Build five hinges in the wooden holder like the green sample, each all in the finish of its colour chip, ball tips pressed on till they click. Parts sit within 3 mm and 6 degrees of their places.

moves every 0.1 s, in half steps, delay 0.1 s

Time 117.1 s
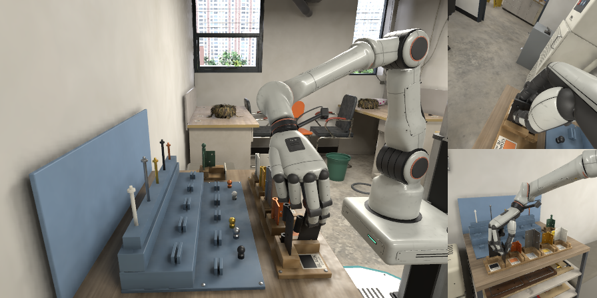C517 R552581381518598493502492400000t522557676i534575678m508575678r485561579l469560573e627490451

R502498502
hold
hold
hold
hold
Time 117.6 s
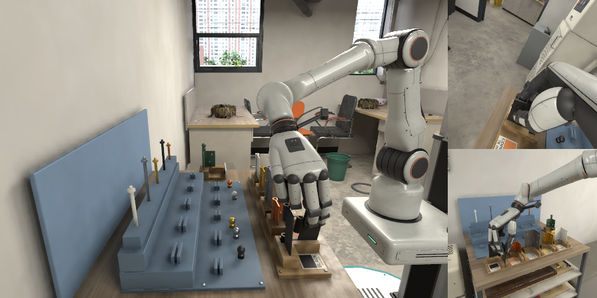C517 R552581381518598493502492400000t521557676i534575678m508575678r485561579l469560573e627490451

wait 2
R500500502t495517493i498491496m500492496
R496500501t495514495i498492497m500493497
R494500501t495512496i498493498m501494498
R494500501t497511497i498495499m500495498
R493502503t498510497m500496498
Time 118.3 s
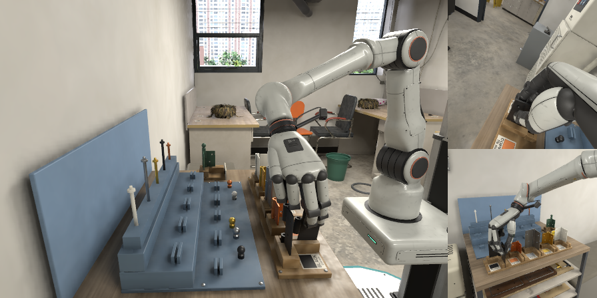C517 R551581381518598493502492400000t520556676i534575678m509575678r485561579l469560573e626490450

R493502503t500509497
R494502501i499495498
R496500501t501508497m500496498
R498500502i499496498
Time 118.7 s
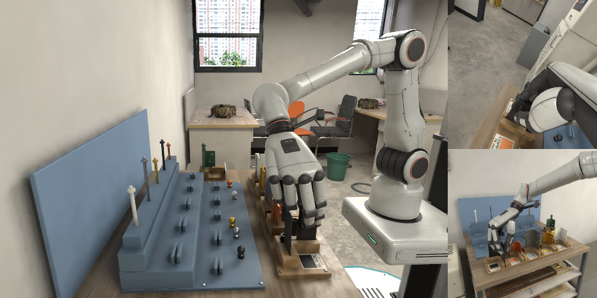C517 R549581381518598493502492400000t518555677i534575679m509576679r485561579l469560573e625490450

Rm500497498
Rt501508498
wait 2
R502498502500500500500
Rt502508498
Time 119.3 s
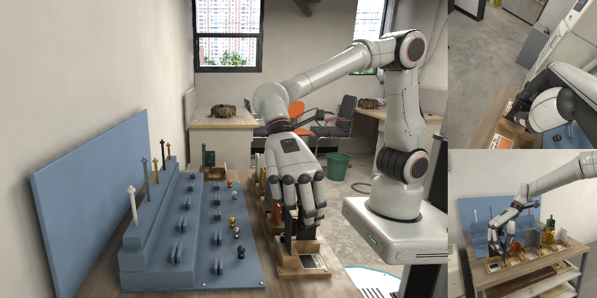C517 R549581381518598493502492400000t519555677i534575678m509576678r485560579l469560572e625490450

hold
hold
R502498502500500500500
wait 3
R500500502t502506499i499497499m500497499
R498502502500500498500t501502500i500499500m500499500
Rt500499500i500501500m500501500r501500500l499500500
